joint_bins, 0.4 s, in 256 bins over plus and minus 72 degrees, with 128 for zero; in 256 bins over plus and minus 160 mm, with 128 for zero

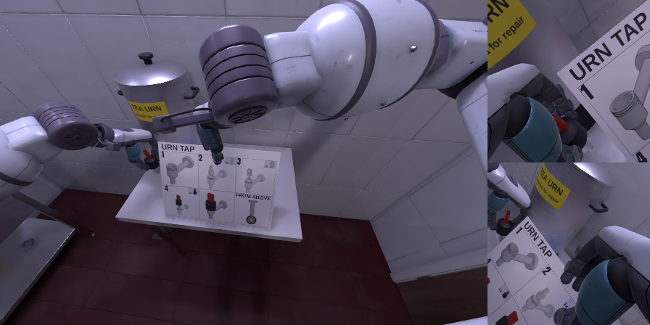R joints 124 37 -88 139 62 -86 87, 521 30 335, 5 3 -100, 96 28 6, 36, tips 21 30 153, 33 86 154, 9 87 154. L joints 85 70 -64 121 65 -61 29, 652 280 190, -1 0 -100, -92 40 1, 33, tips 21 -31 153, 34 -84 154, 9 -83 154. Torso joints 469. Base. Camera 201 -10 629, 67 -8 -74, -12 -99 0

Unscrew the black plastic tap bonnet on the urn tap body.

128 128 128 128 128 128 128 79 128 128 128 128 128 128 128 128 128 127 114 130 135 96 76 205 36 129 126 128 127 131 128 128 130 128 128 128 128 128
